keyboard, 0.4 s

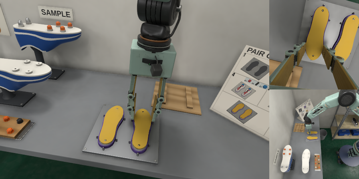R 57 404 455, -2 100 -2, -100 -2 5, 58. Camera 453, 4 56 83, 100 -7 0

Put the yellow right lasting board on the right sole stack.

> j1 z15
